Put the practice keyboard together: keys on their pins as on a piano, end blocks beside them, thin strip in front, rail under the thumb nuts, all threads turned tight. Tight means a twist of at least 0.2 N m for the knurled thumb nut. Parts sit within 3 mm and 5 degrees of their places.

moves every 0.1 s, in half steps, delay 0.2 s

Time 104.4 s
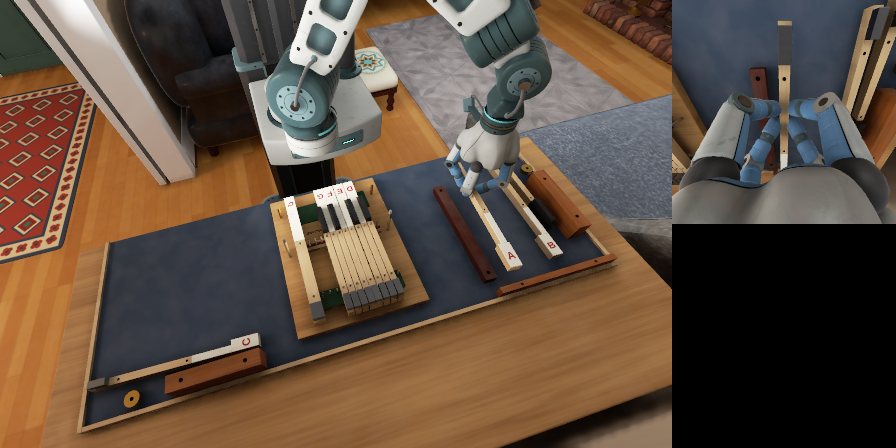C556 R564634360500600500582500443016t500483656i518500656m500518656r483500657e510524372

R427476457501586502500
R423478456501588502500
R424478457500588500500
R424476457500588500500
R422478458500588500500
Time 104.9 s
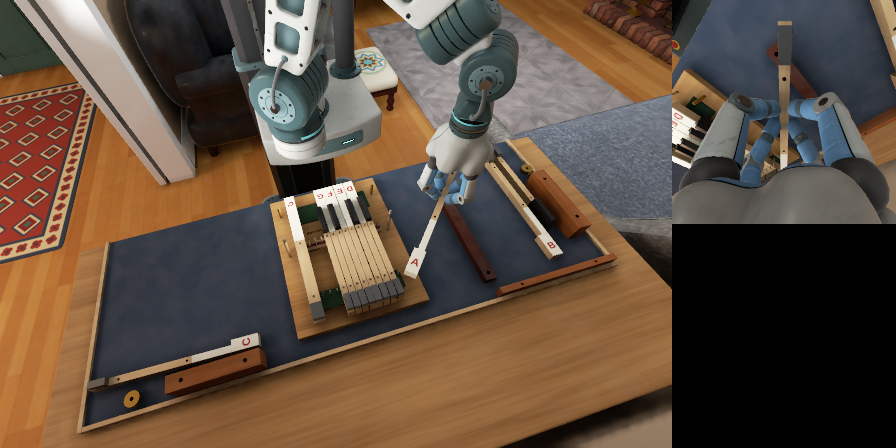C556 R546627350500600500524500403016t500483656i518500656m500518656r483500657e493520370

R424484457500588503500
R424490457500590503500
R424494457500590500500
R421498457500590500500
R424498457500588500500
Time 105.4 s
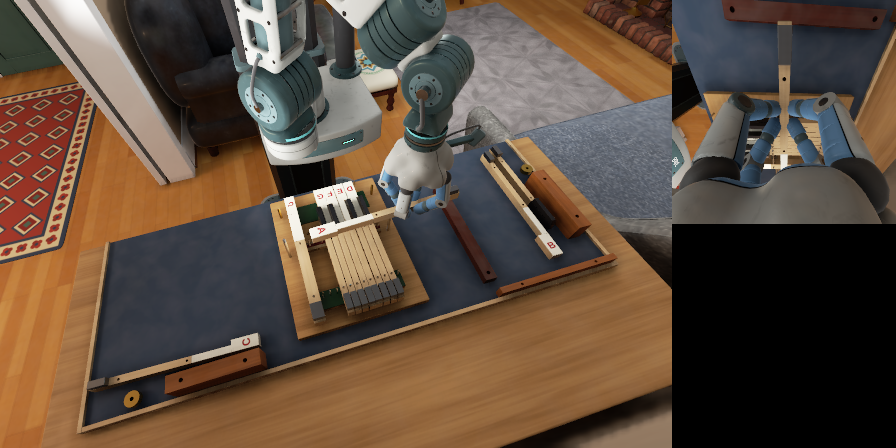C556 R526623339500600500446500416016t500483656i518500656m500518656r483500657e477517372

R424498457500588503500
R424498457500590503500
R422498458500590500500
R424498457500588500500e475500498
R428502459498582501500e479500491
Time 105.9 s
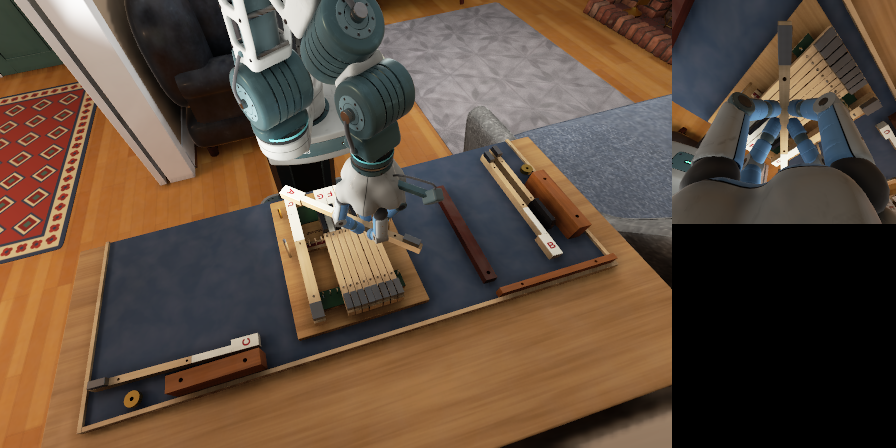C556 R506622327500600500402500481016t500483656i518500656m500518656r483500657e469517374

R438506464500572503500
R451518473500556500500
R467538483500538500500
R481544490498522501500t500515492i473501483r527501483
R493536495
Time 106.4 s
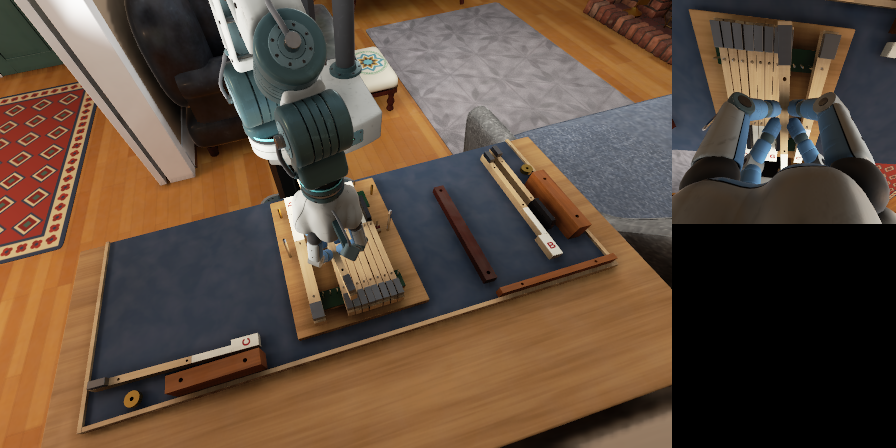C556 R490625318501600500410501543016t500483656i518500656m500518656r483500657e464517371

R500520500
hold
hold
R500500500
hold
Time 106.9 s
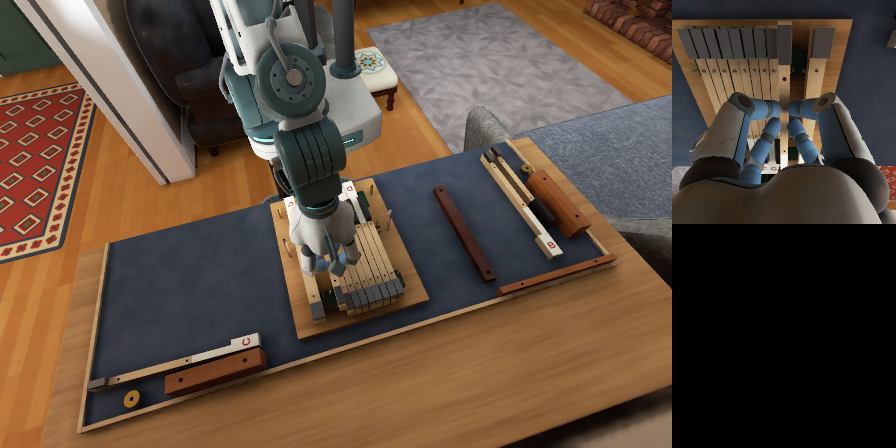C556 R488632318500600500413500549016t500483656i518500656m500518656r483500657e467518366

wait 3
R502502499
R502504499
R502508499
R500510500i473501483m500473483r527501483
R500510500i473501483r527501483
R500510500i473501483r527501483
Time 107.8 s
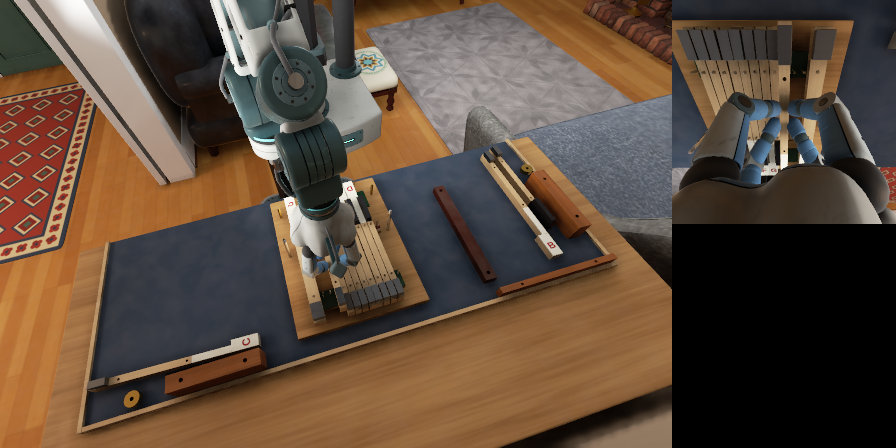C556 R488633317500600500413500549016t500483656i518500656m500518656r483500657e467518365

R500510500i473501483r527501483
R500510500i473501483r527501483
R500510500t500515493i473501483r527501483
R500508500i473501483r527501483
Ri473501483r527501483
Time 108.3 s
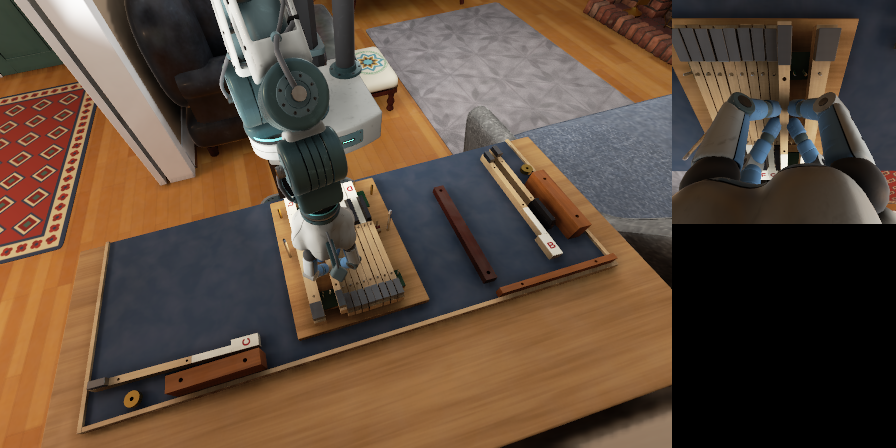C556 R488636317500600500413500549016t500483656i518500656m500518656r483500657e468518363

Rt500515492i473501483r527501483
Ri473501483r527501483
Ri473501483r527501483
Rt500511495i479501488m500479488r521501488
R500502500t500504498i493500496m500493496r507500496
Rt500499500i501500500m500501500r499500500
Rt500497500i503500500m500503500r497500500
Rt500495500i505500500m500505500r495500500
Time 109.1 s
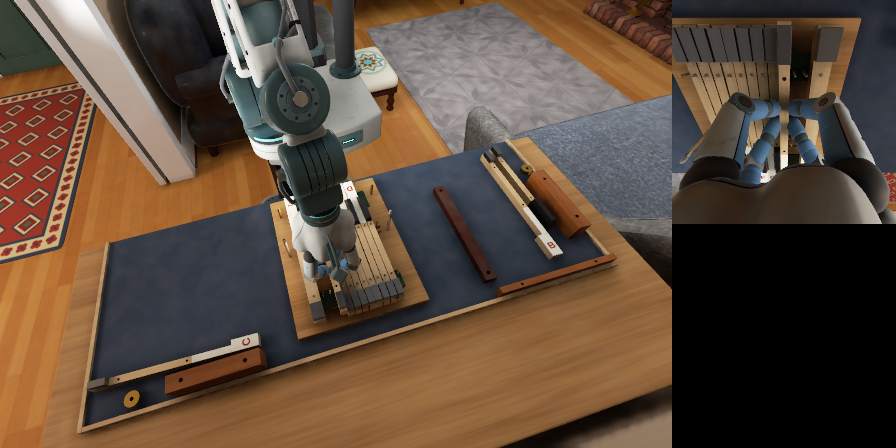C556 R488637317500600499413500549017t500482657i519500657m500518656r482500657e469518362

Rt500493500i506500500m500506500r493500500
R500500500t500493500i507500500m500506500r493500500
Rt500496500i503500500m500503500r496500500
Rt500499501m500501501
hold
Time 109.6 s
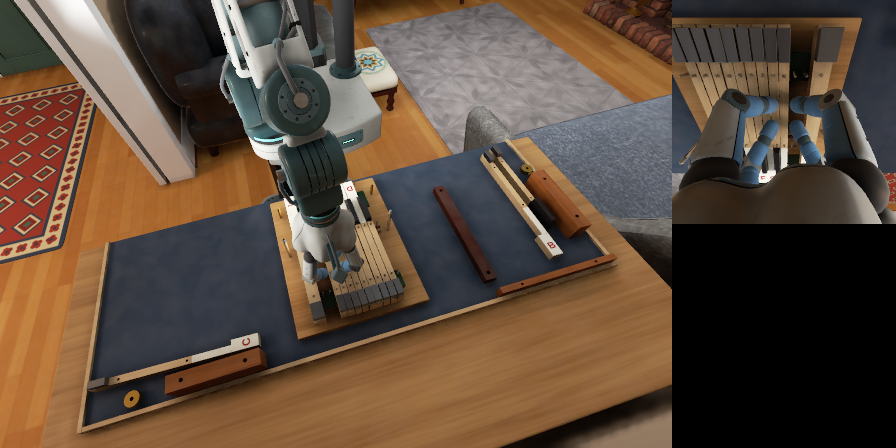C556 R488637317500600500413500549032t500475657i525500657m500525657r475500657e469518362

hold
R500486500
R497472500500498500500i500500501
R485456492500492500500
R469450482500482500500t500502500i497500501m500498500r503500501
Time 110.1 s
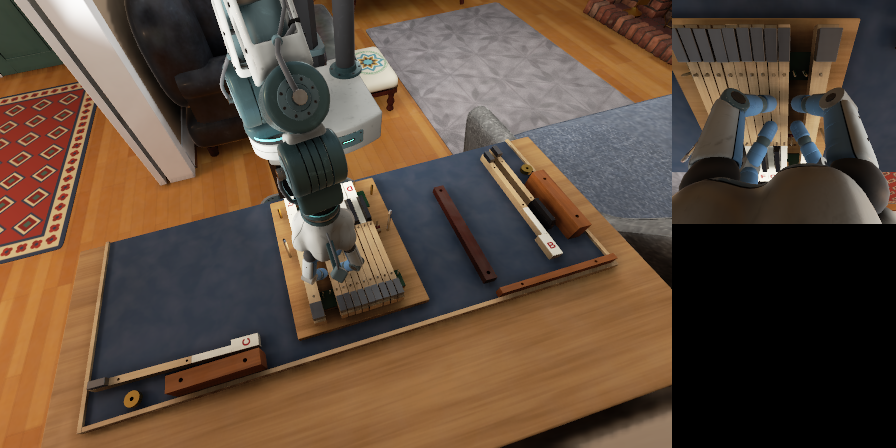C556 R488635317500600500413500549034t500473658i527500657m500526658r473500657e468518363

R444464469502470499500t500505498i494500498m500493497r506500498
R425486459503460500500t500502500i498500500m500498500r502500500
R410500448501452502500
R402504444500448500500r499500501
R399504444500446500500
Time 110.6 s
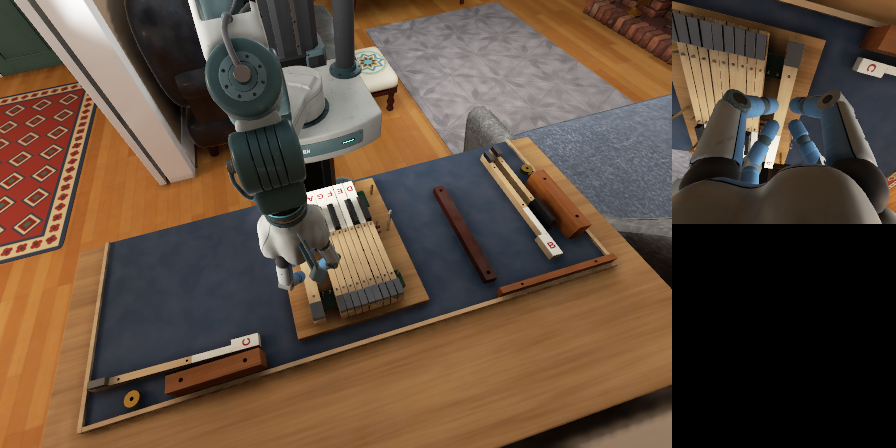C556 R475627310500600501403500526027t500477657i523500657m500523657r477500657e461518366

R399504444498446501500
R401502443498444501500
R399502444497444500500
R399504444500446500500
R401504443500446500500e446532462
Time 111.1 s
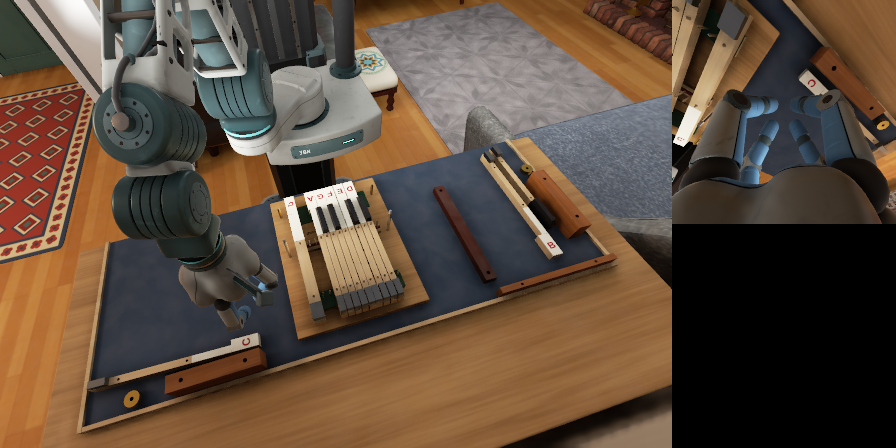C556 R450628295500600501403500477029t500476658i524500658m500524658r476500658e450521356

R402504444498444501500
R401502445498444501500
R404502446498448501500
R410506448500450500500
R421516457498458501500
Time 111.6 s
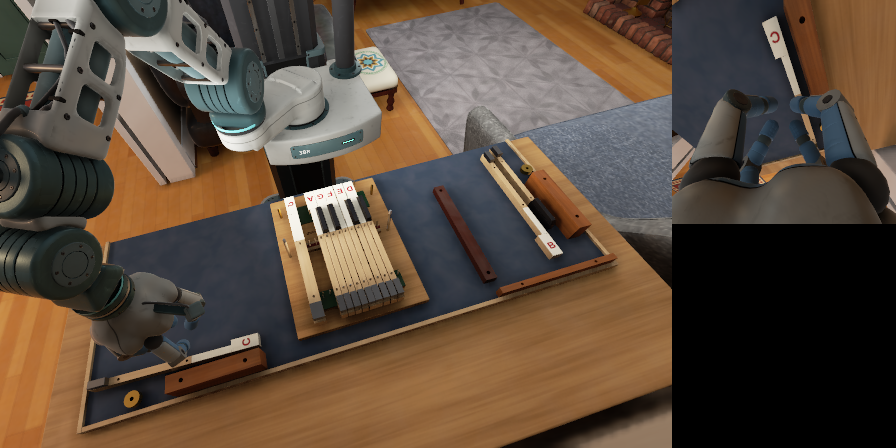C556 R424629281500600501425500434029t500476658i524500658m500524658r476500658e437530345

R439526465498466501500
R464540476498478501500
R482550489498488501500
R495542497
R499526498
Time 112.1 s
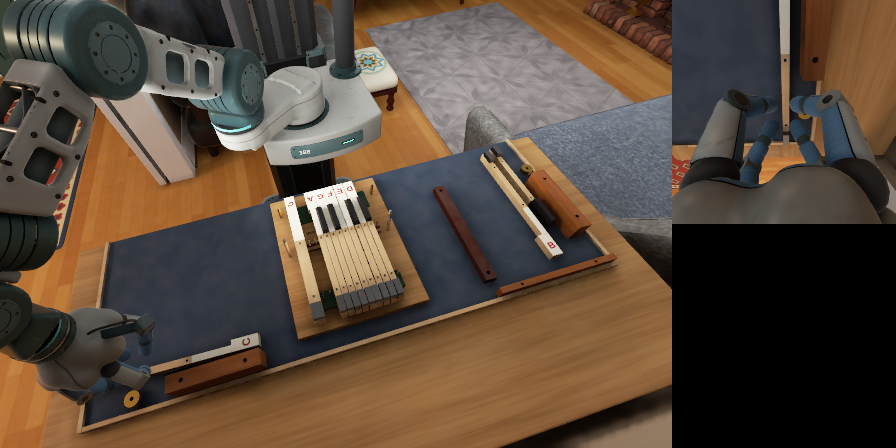C556 R408636272500600501448501414029t500476658i524500658m500524658r476500658e428542336

R500512500
hold
hold
hold
hold
R501510502
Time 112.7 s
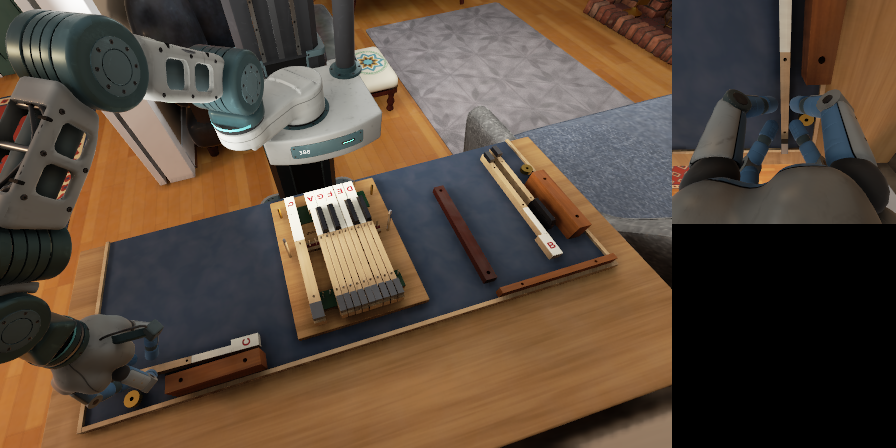C556 R407641272499600500449500414029t500476658i524500658m500524658r476500658e427544334

R501522502
R501526502
R500524500
R500516500
R500510503499500498500
R496508517
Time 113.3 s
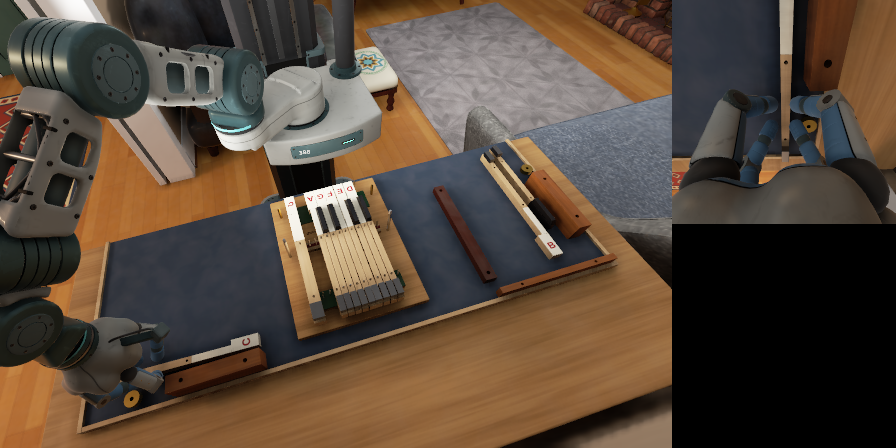C556 R407645272500600500449500414029t500476658i524500658m500524658r476500658e427546333

R492508531
R494504526
R499502511
hold
hold
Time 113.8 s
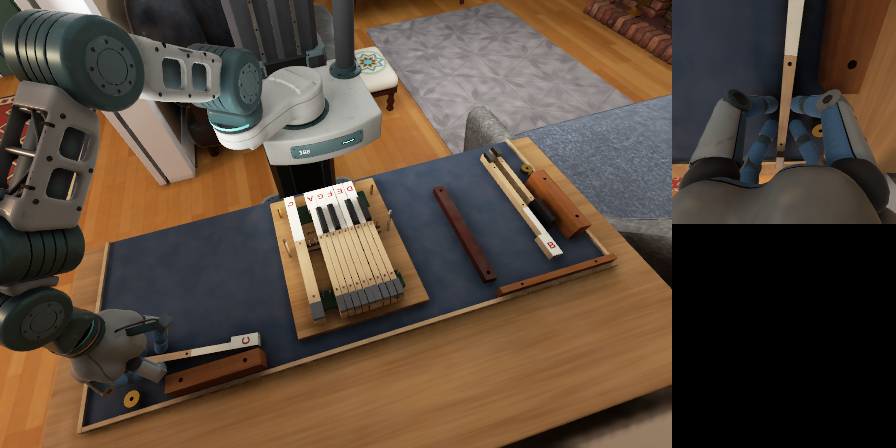C556 R406647276500600500449500414029t500476658i524500658m500524658r476500658e425544335

Rt500505500i494500500m500494500r505500500
hold
Rt500505500i497500500m500494500r502500500
Rt500506499i500500499m500494499r500500499
Rt500504498i491500496m500493497r508500497
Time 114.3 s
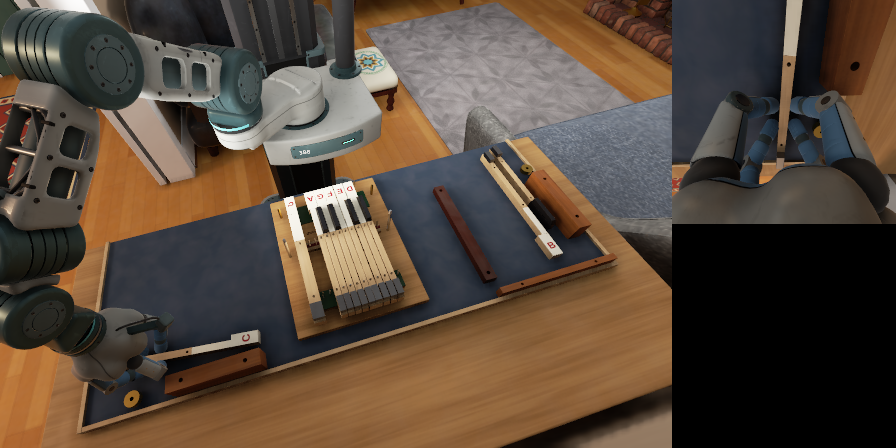C556 R406648276500600500449500414022t500479658i522500658m500521658r478500658e425544335

Rt500511494i479500490m500482490r520500490
Rt500517490i470500483m500473483r530500484
Rt500519489i470500482m500471481r530500482
Rm500472482
Rr528500483
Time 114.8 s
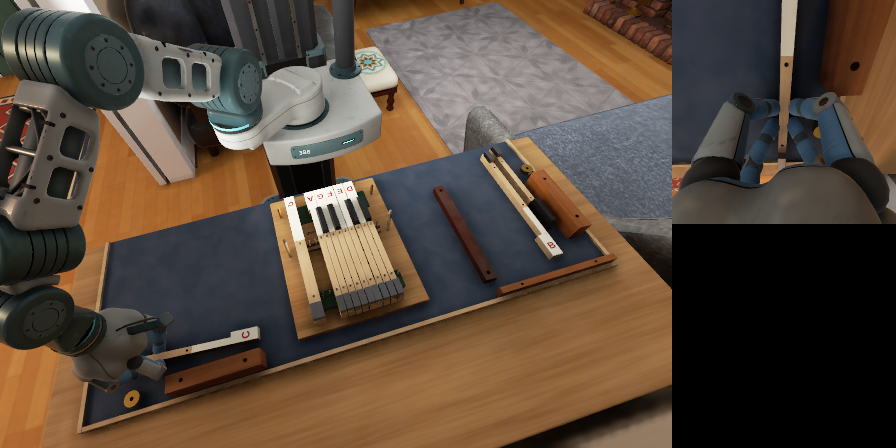C556 R406648276500600500449500414016t500482657i519500657m500517657r480500657e425544335

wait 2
R500484500
R501468502
R518450508500494500500
R538440517502484499500e517462533
R569440528500472500500e531452542
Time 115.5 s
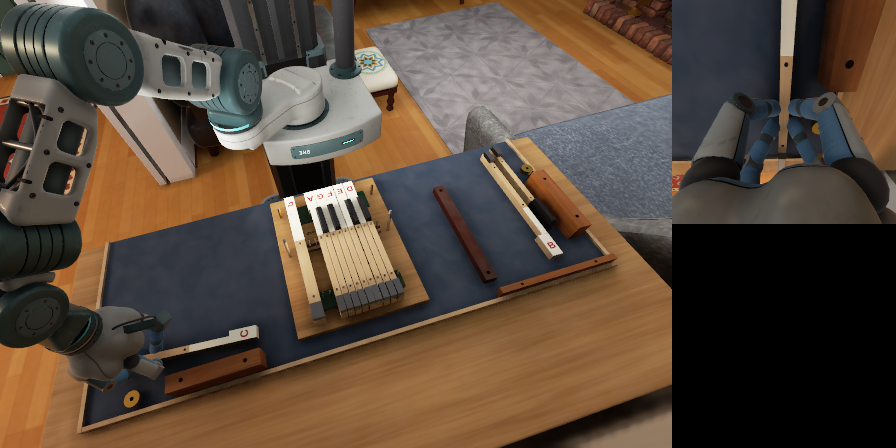C556 R406645276500600499449500414016t500483656i519500657m500517657r481500657e425543336

R589446542500464500500e541446551
R607450548501456502500e550448555
R611452550503454500500
R611454550502454499500
R614460550502454499500
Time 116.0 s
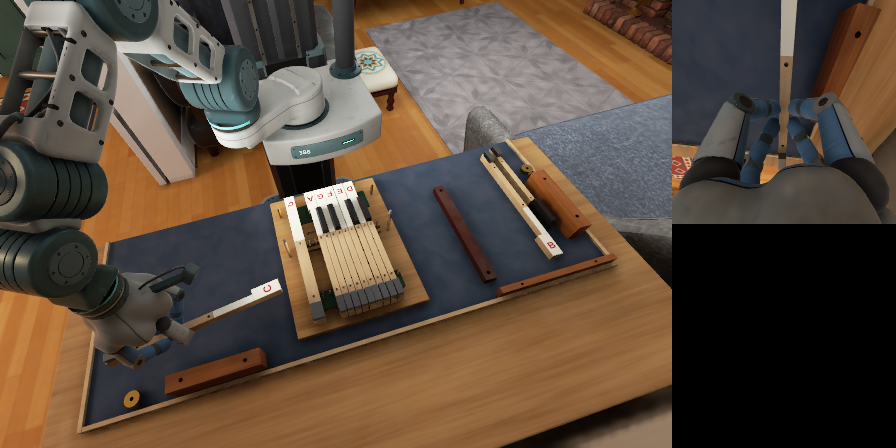C556 R425630284499600499473499404016t500483656i519500657m500517657r481500657e434530347

R615474552502452499500
R618490552502452499500
R618498552503452500500
R621500552503452500500
R619500553502452499500
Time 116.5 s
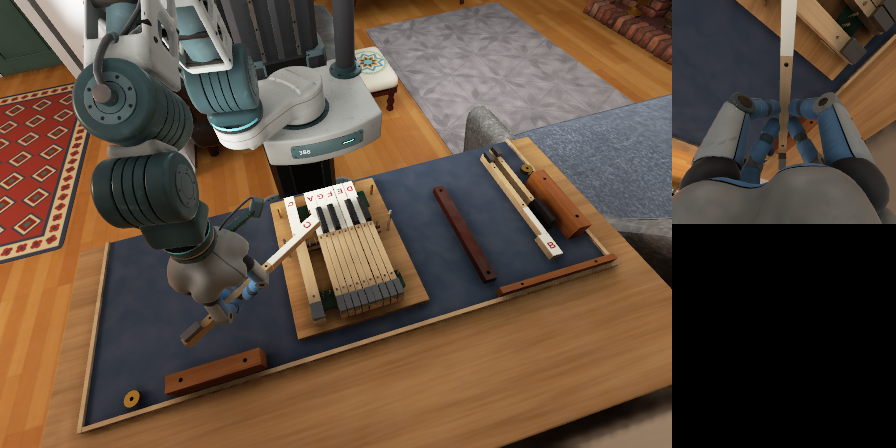C556 R454622298500600499515499401016t500483656i519500657m500517657r481500657e446522361

R618500552502452499500
R616500553502452499500
R618500552502450499500
R618500552502452499500
R614500550502454499500
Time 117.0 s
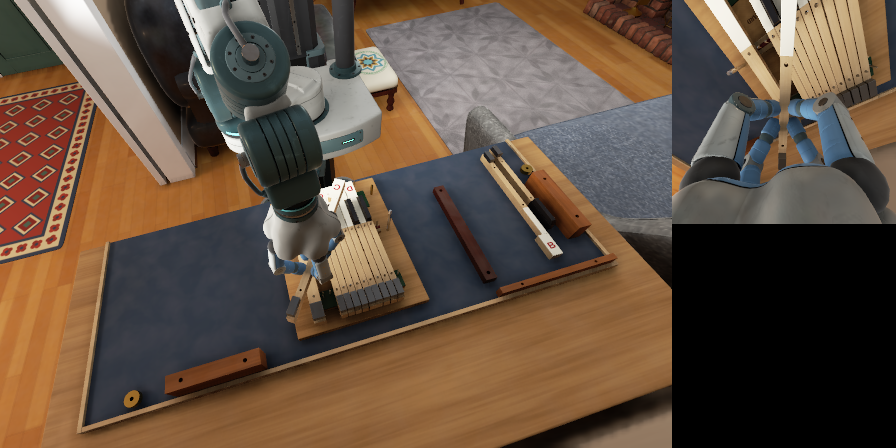C556 R485622311500600500555500417016t500483656i519500657m500517657r481500657e456519366

R604504545502458499500
R589510540500462500500
R563530528500474500500
R538544517502484499500
R516542507502492499500e520514483
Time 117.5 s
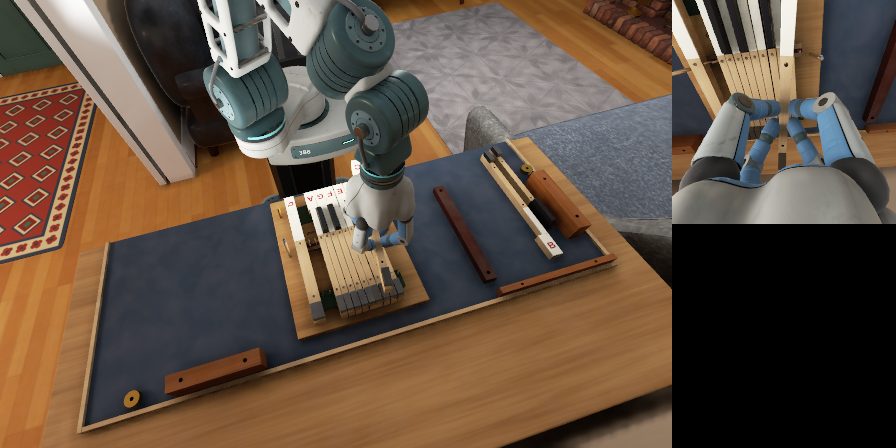C556 R513623324500600500583500445016t500483656i519500657m500517657r481500657e469519366

R504528502
R498514501
hold
hold
hold
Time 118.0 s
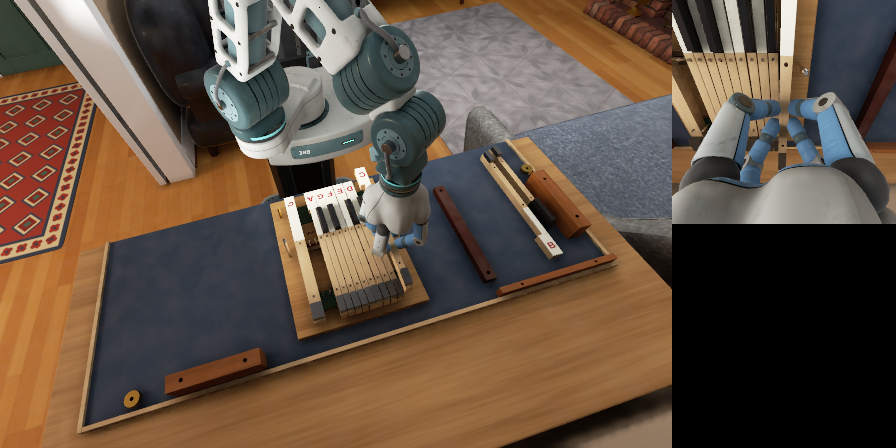C556 R518632326500600500587500451016t500483656i519500657m500517657r481500657e474522362

hold
Rt500517490i472500483m500471481r527500484
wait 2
R500500500500498500500
R500502500500494500500
R500506500500494500500
R500508500500496500500
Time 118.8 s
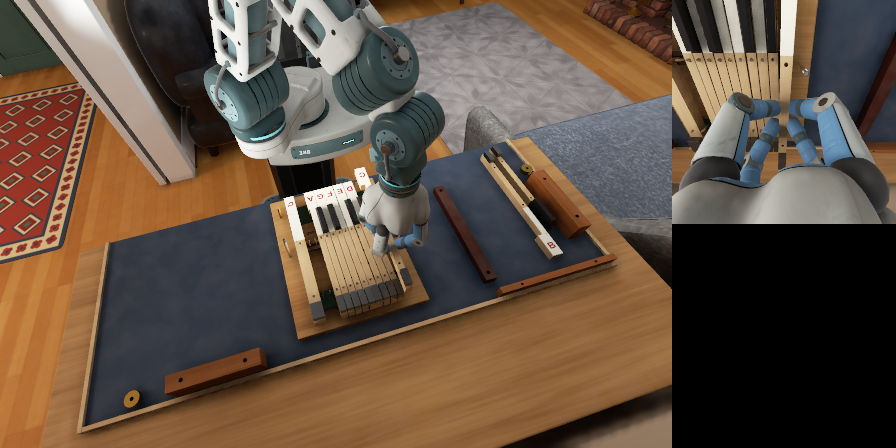C556 R518632326500600500588500452016t500482656i519500657m500517657r481500657e474522362

R500510500
R500510500
R500510500
R500510500
R500510500
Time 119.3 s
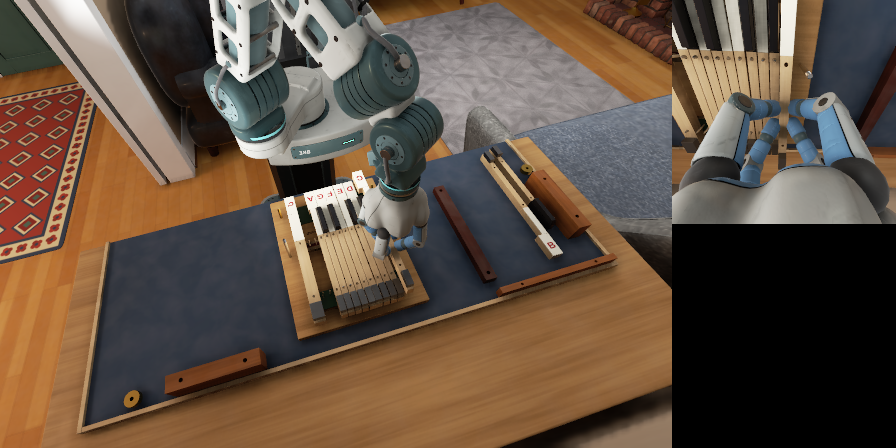C556 R518634326500600500589500455016t500482656i519500657m500517657r481500657e475523361

R500510500
R500508500
hold
hold
hold
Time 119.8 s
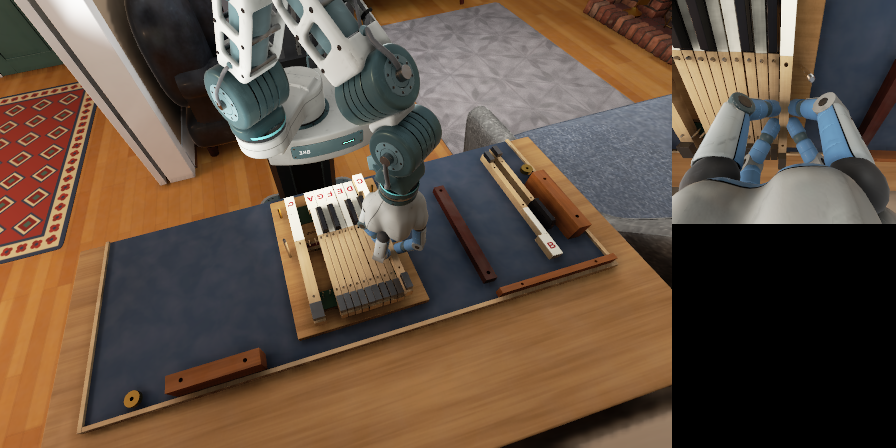C556 R518637326500600500589500454016t500482656i519500657m500517657r481500657e477523360

R500500500t500509496i485500493m500484492r514500493
Rt500501500i499500500m500501500r499500500
Rt500498500i502500500m500502500r498500500
R500500500t500496500i504500500m500504500r496500500
Rt500494499i506500499m500507499r494500499
Rt500493500i506500499m500508499r494500500
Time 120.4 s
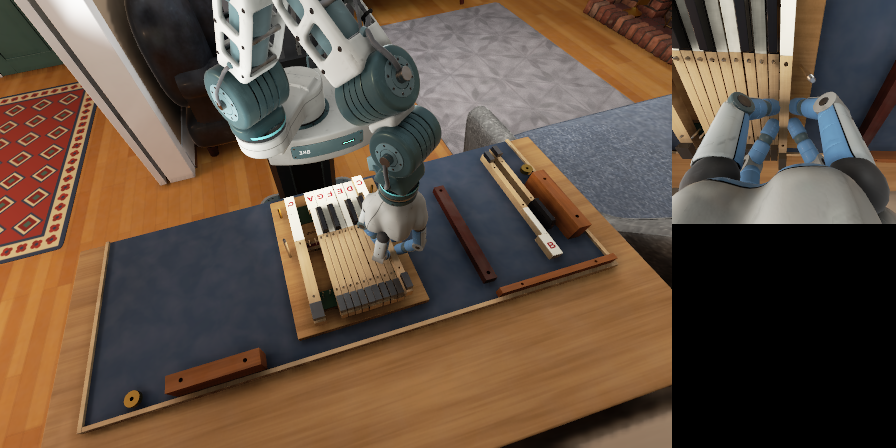C556 R518637326500600500589500454020t500480657i521500658m500520658r479500657e477523360

Rt500495501m500506500
Rt500498501i502500500m500502501r499500501
hold
hold
R500486500i499500500
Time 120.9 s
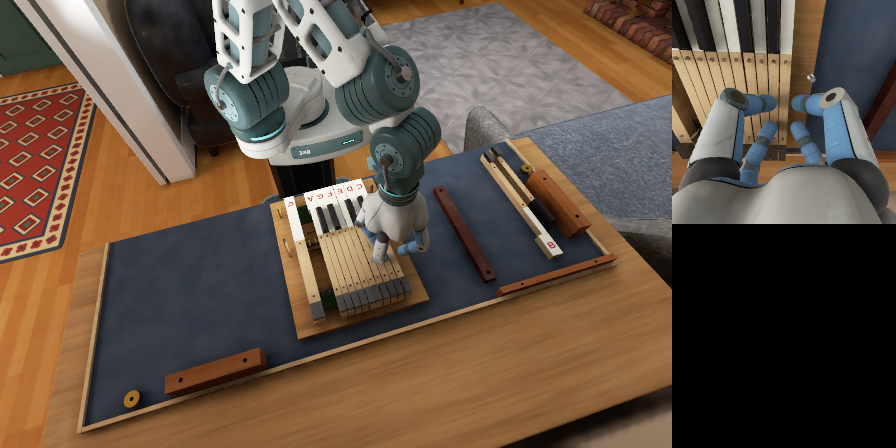C556 R518637326500600500589500454035t500473657i527500657m500527657r473500657e477523360

R503472503
R516456510
R535452523m500499500r501500500
R562468539t500505498i494500498m500492497r508500497
R584490552500502500500t500503500i498500501m500498500r502500500
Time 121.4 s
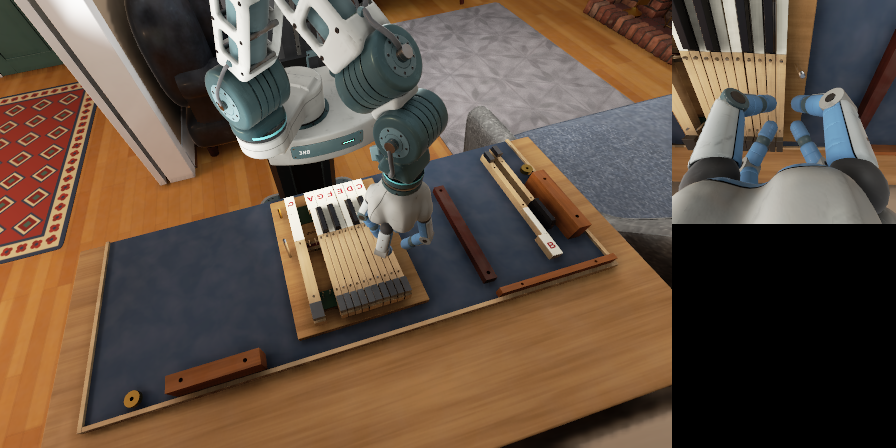C556 R520630327500600500589500454034t500473657i526500657m500527658r473500658e475522363

R603504562t500506498i492500497m500491496r509500496
R611508568500502500500t500498501i502500501m500501501r498500501
R614510571500502500500t500499501i501500501m500502501r498500501
R612510573500504500500i503500502
R612510570
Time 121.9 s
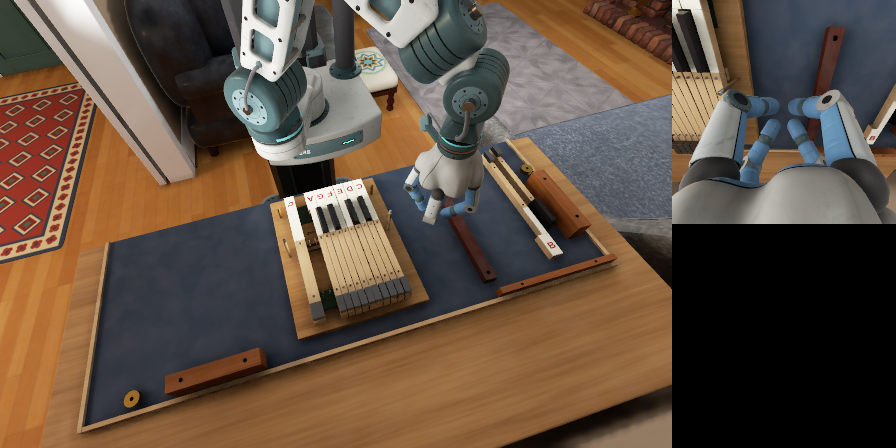C556 R544629342500600500588500453025t500477657i522500656m500521656r479500656e487522366

R612508570502502499500
R612508570
R609510570e583532524
R600512562499502498500e576534524
R582516553
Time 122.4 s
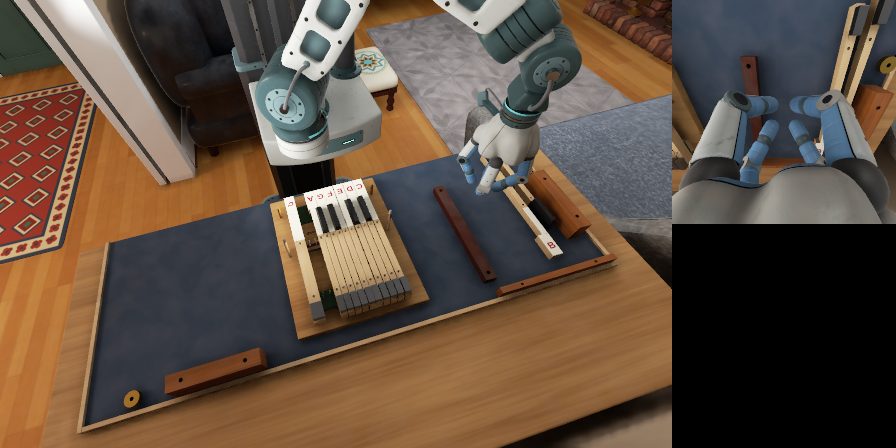C556 R573631361499600500587501451029t500476658i524500658m500524657r476500657e511527370

R558530537
R538542523
R518538508
R505526503
hold
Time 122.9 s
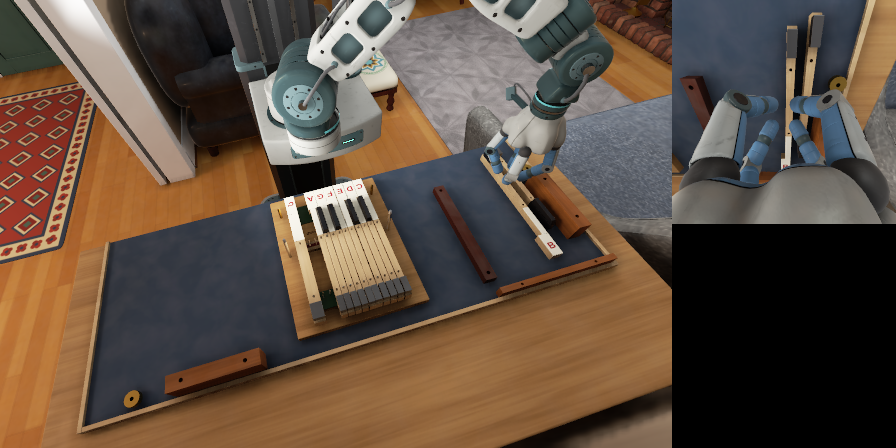C556 R590638371499600500587501450029t500476658i524500658m500524657r476500657e528536375

hold
hold
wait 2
R500504500500502500500
R502508499
R502510499
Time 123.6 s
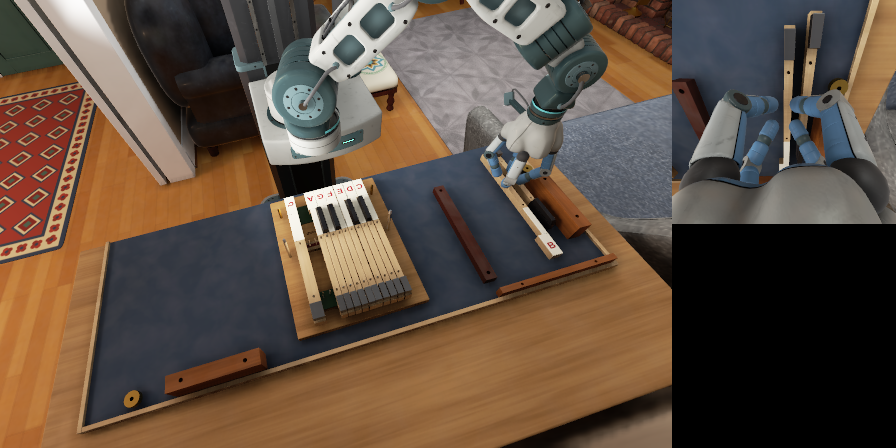C556 R590641371500600500587500450029t500476658i524500658m500524657r476500657e529537376

R500510500
R500510500
R500512500
R500512500
R500510500
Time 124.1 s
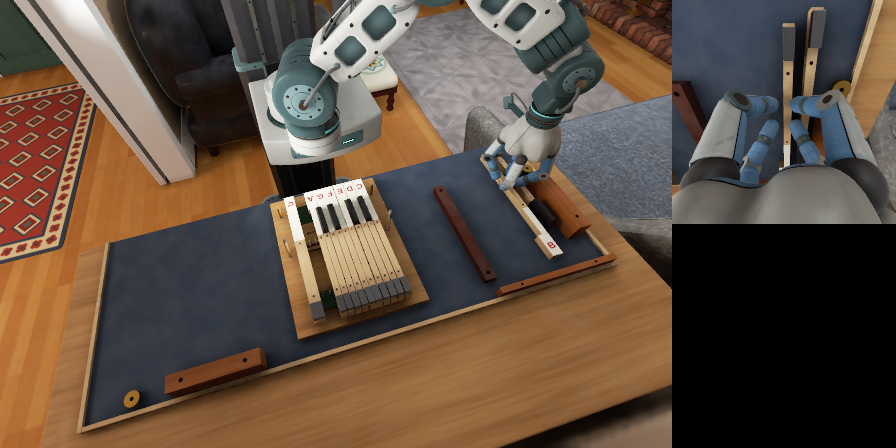C556 R590643371500600500586500450029t500476658i524500658m500524657r476500657e531538375

hold
R497500500
R493498498
R490500498
R489500496
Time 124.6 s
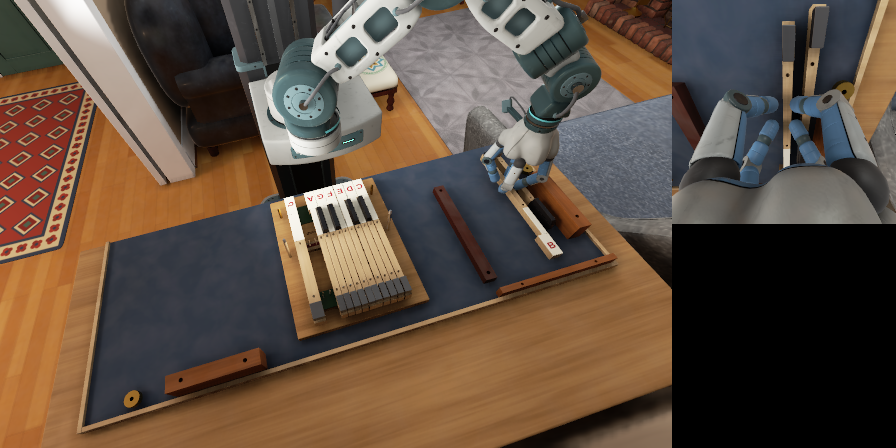C556 R591645371500600500586500450029t500476658i524500658m500524657r476500657e531539375

R490500498
hold
hold
R504502502
R506504500
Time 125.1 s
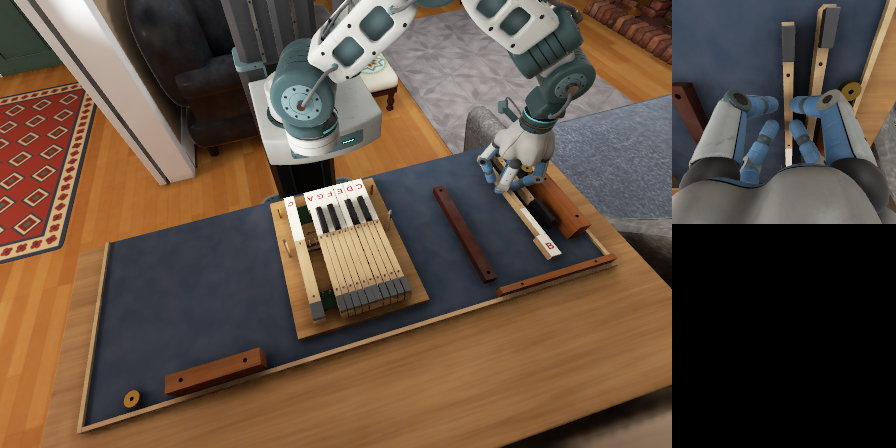C556 R588645371500600500586500450029t500476658i524500658m500524657r476500657e530538375

R507504502
R504504502
R501506502
R500508500t500505500i494500500m500495500r505500500
R500510500
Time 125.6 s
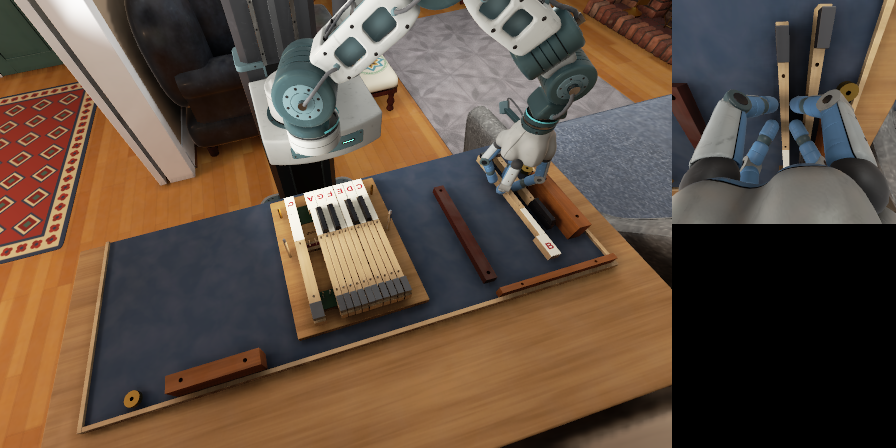C556 R590646371500600500586500450029t500476658i524500658m500524657r476500657e531539375

R500508500t500505500i494500500m500495500
R499504498t500500499i499500500m500500499r505500500
Rt500504498i494500497m500494497r505500498
Rt500512494i482500490m500483491r516500491
Rt500518491i472500484m500473485r525500485
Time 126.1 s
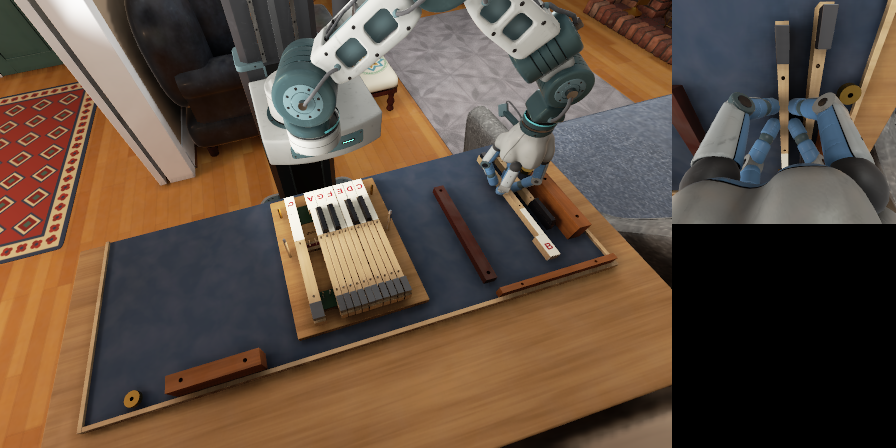C556 R590647371500600500586500450022t500480658i520500658m500521658r480500658e532539375

Rt500519490i471500482m500471483r527500483
Rt500518490
R500498500m500473484
R500486500
R499470498
R488452495502510499500
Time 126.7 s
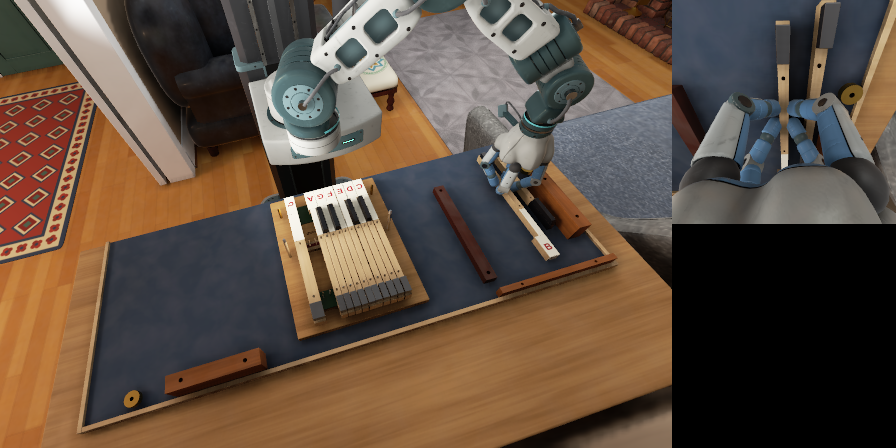C556 R589648371500600500586500450017t500482656i517500657m500518656r483500656e532539375

R473444487500522500500
R449448475500540500500
R430462465500558500500
R415468457500570500500
R410470453501574502500
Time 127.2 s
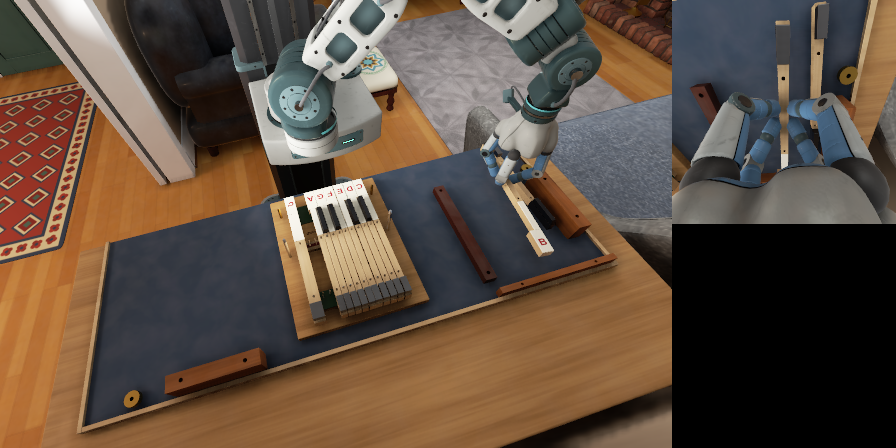C556 R584637368500600500578500437017t500482656i517500657m500518656r483500656e523533374

R410470453501576502500
R410470453501576502500
R409468455498576501500
R409470455498576501500
R409474455501576502500
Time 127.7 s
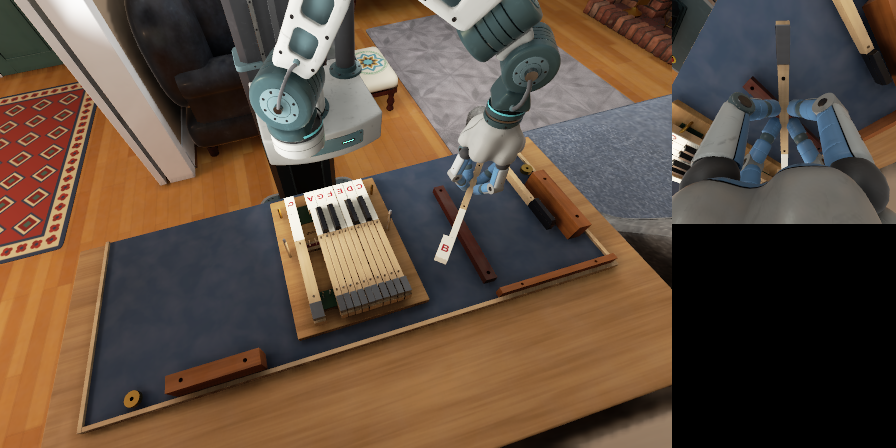C556 R561629357501600500522500403017t500482656i517500657m500518656r483500656e502524370

R409480452501576502500
R409488452501576502500
R407494453498576501500
R407498453498576501500
R407500453501578502500e440498501
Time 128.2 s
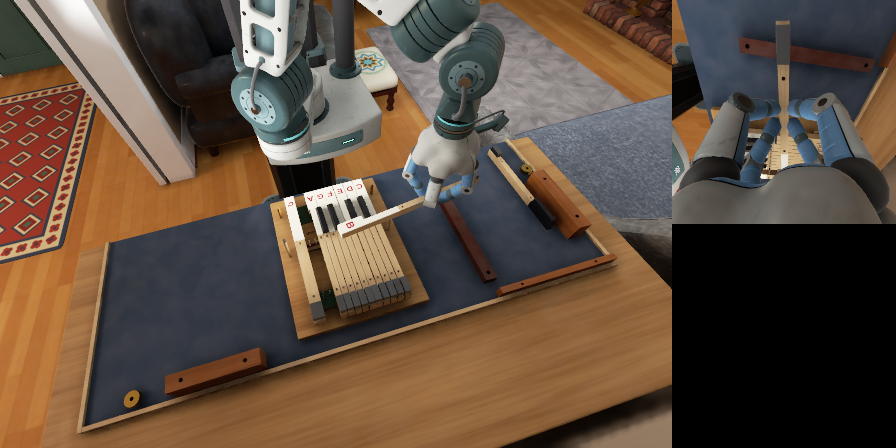C556 R537623344501600500455501411017t500482656i517500657m500518656r483500656e482519369

R407502453501578502500
R407500450498576501500
R409500452498576501500
R407500453501576502500
R407500453500576500500
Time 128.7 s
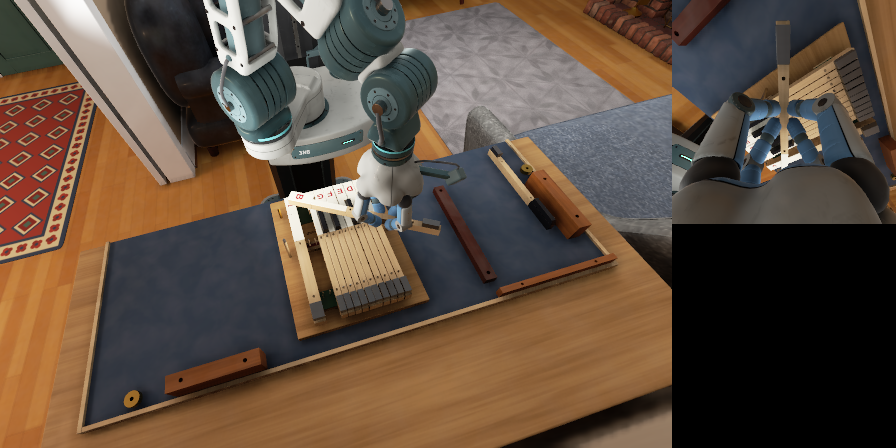C556 R513623332500600500408500460016t500482656i517500657m500518656r483500656e467518370

R409500455498576501500
R417502458498570501500
R428508462501560502500
R447526472501544502500t500517491r527500483
R467542483498528501500
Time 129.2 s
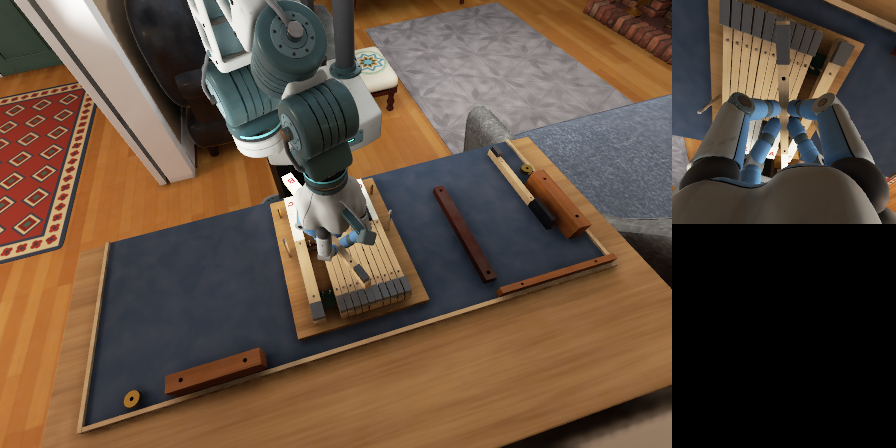C556 R490623320500600500404500527016t500482656i517500657m500518656r483500656e458517371

R484540493498514501500
R495528497
R500514500
R501506502
hold
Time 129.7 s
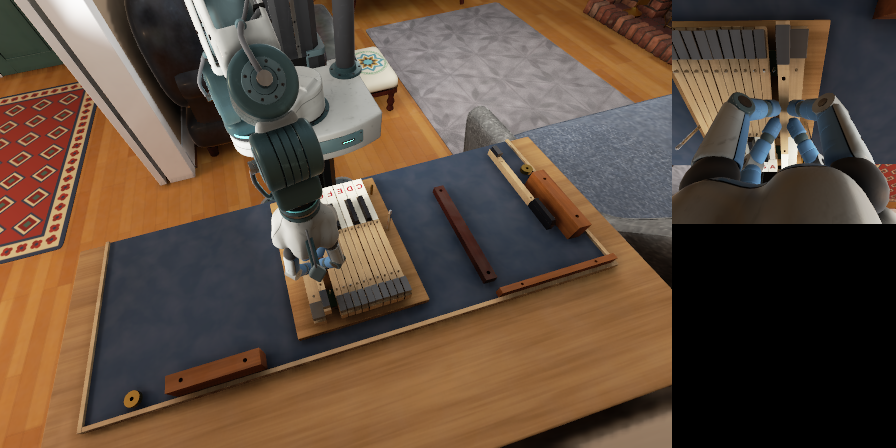C556 R481631316500600500413500549017t500482656i517500657m500518656r483500656e459519365

hold
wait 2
R500502500
R500504500500502500500
R500508500
R500510500
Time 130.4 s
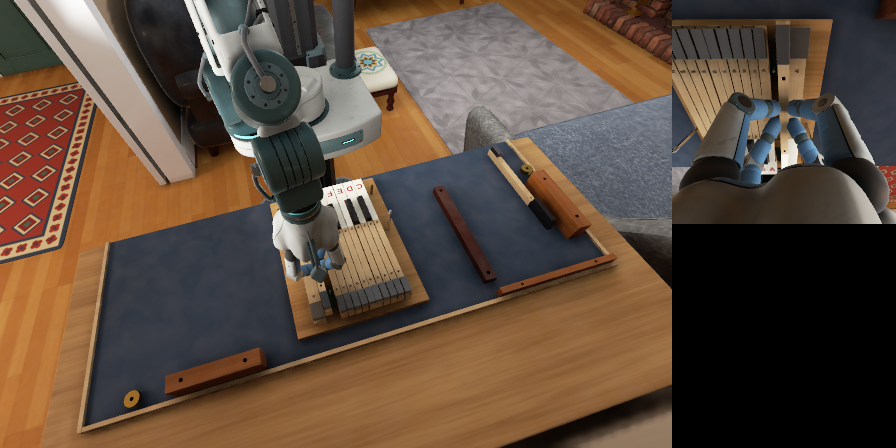C556 R482632316500600500413500549017t500482656i517500657m500518656r483500656e459519365

R502510499
R500510500
R500510500
R500510500
R500510500
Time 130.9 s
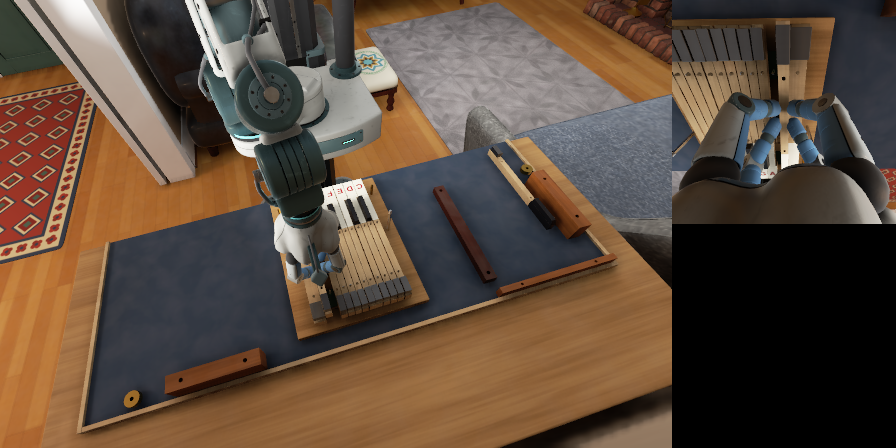C556 R482635316500600500413500550017t500482656i517500657m500518656r483500656e460519363

R500508500e495504494
hold
hold
hold
Rt500513493i477499486m501479488r522499486
